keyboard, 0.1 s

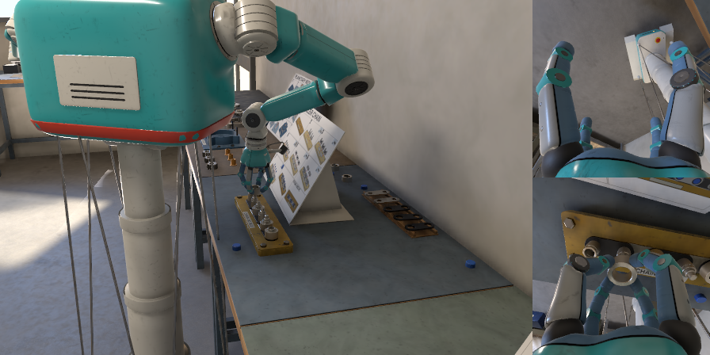R -36 511 1337, -3 100 8, -38 6 -92, 29, tips 0 -20 122, 22 0 122, 0 22 122, -20 0 122. L -420 375 1486, 0 100 -1, 98 1 21, 126, tips 0 73 123, 73 0 123, 0 -73 123, -73 0 123. Base. Camera 597, 0 34 94, 100 1 0

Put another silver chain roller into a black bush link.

R> d1 f7 w1 x14
